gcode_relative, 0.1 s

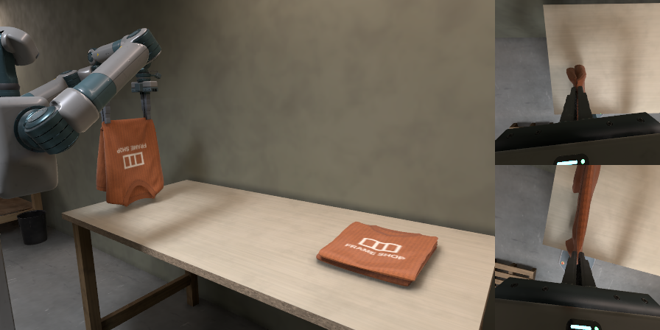R 444 131 414, 0 0 -100, 14 -99 0, 6. L 673 164 414, 1 0 -100, 14 -99 0, 4. Base. Camera -353 -1293 503, 76 62 -19, 63 -78 -3

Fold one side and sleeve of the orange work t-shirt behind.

T1 G91 G1 X-2.4 Y8.3 Z-0.8 A-0.1 B0.0 C-1.6 S4.6
T2 G91 G1 X-2.2 Y2.0 Z-0.7 A0.2 B0.2 C-1.6 S1.4
